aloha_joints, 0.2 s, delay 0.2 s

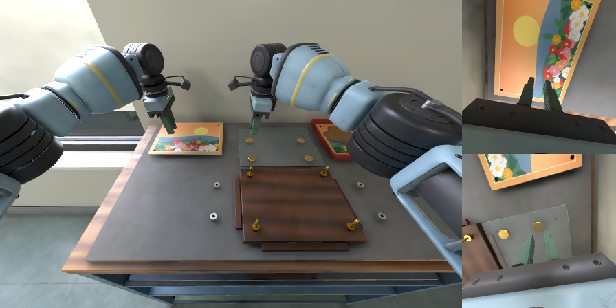R joints 126 3 -86 37 93 -93 -56, 681 -77 75, 1 9 -100, 100 1 1, 20. L joints 124 19 -82 46 89 -96 -63, 684 201 75, -1 -8 -100, -100 1 1, 20. Torso joints 337. Base. Head 0 44. Camera 219 0 401, 72 0 -69, 0 -100 0
[2.159, 0.324, -1.426, 0.799, 1.562, -1.672, -1.101, 0.18, 2.192, 0.056, -1.497, 0.644, 1.617, -1.617, -0.981, 0.18, 0.337, 0.000, 0.000, 0.000, -0.001, 0.768]

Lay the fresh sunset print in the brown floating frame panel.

[2.160, 0.323, -1.426, 0.799, 1.562, -1.673, -1.100, 0.18, 2.192, 0.058, -1.497, 0.647, 1.617, -1.617, -0.981, 0.18, 0.337, 0.000, 0.050, 0.000, -0.003, 0.768]
